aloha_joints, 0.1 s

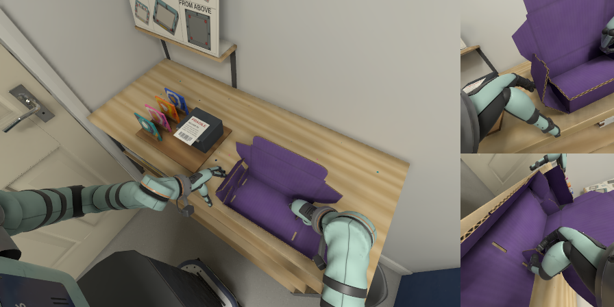R joints 37 25 -19 87 87 -92 -33, 527 -125 25, 25 -2 -97, 9 100 0, 0, tips 16 32 90, 16 43 92, 6 37 53. L joints 14 27 -36 128 24 -90 98, 420 98 41, 24 -37 -90, -96 -25 -15, 81, tips 13 9 104, 17 -88 104, 4 -89 105. Torso joints 290. Base. Camera 281 -133 646, 36 40 -84, 68 -73 -6
[0.245, 0.478, -0.621, 2.233, 0.419, -1.574, 1.716, 1.00, 0.013, 0.009, 0.104, 0.017, -0.088, 0.104, 0.004, -0.089, 0.105, 0.652, 0.437, -0.332, 1.516, 1.510, -1.604, -0.582, 0.00, 0.016, 0.032, 0.090, 0.016, 0.043, 0.092, 0.006, 0.037, 0.053, 0.290, 0.000, 0.000, 0.000]

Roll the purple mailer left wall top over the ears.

[0.266, 0.431, -0.652, 2.223, 0.357, -1.598, 1.721, 1.00, 0.013, 0.009, 0.104, 0.017, -0.088, 0.105, 0.003, -0.088, 0.105, 0.648, 0.432, -0.333, 1.505, 1.504, -1.597, -0.595, 0.00, 0.018, 0.050, 0.078, 0.020, 0.026, 0.077, 0.006, 0.037, 0.053, 0.289, 0.000, 0.000, 0.000]
